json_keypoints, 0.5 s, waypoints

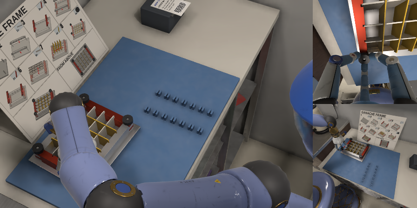R 482 52 876, 0 0 -100, -62 -78 0, 24, tips 0 -21 146, 15 11 145, -18 9 146. Base. Camera 6 505 1912, 31 -55 -78, -88 -48 -2
{"arm": {"points": [482.0, 52.1, 995.6, 495.1, 68.9, 875.5, 467.9, 34.9, 875.7], "thumb": [0.0, -20.6, 146.3], "index": [14.9, 11.2, 145.2], "middle": [-17.9, 9.3, 146.3]}, "base": [0.0, 0.0, 0.000]}

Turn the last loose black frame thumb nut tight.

{"arm": {"points": [482.3, 51.3, 996.6, 505.8, 60.4, 876.6, 459.1, 42.4, 876.5], "thumb": [0.0, -23.9, 146.3], "index": [17.7, 12.5, 145.4], "middle": [-20.8, 10.6, 146.3]}, "base": [0.1, 0.0, 0.000]}
